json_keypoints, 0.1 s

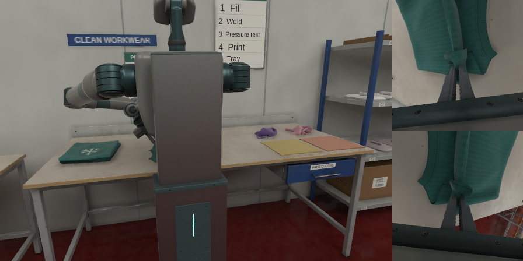R 414 61 876, -1 -55 -84, -1 -84 55, 7. L 627 59 876, -1 -55 -84, 1 84 -55, 8. Base. Camera -855 128 1285, 95 -20 -24, -21 -98 -2
{"right": {"points": [415.2, 126.4, 976.4, 413.8, 72.0, 868.5, 413.5, 49.1, 883.6]}, "left": {"points": [627.8, 124.9, 976.9, 626.9, 70.9, 868.8, 626.6, 47.6, 884.1]}, "base": [0.0, 0.0, 0.000]}

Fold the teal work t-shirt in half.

{"right": {"points": [414.3, 148.3, 948.8, 413.8, 86.9, 844.8, 413.4, 65.8, 860.6]}, "left": {"points": [627.9, 147.8, 950.1, 626.9, 86.9, 845.8, 626.7, 65.1, 862.1]}, "base": [0.0, 0.1, 0.000]}
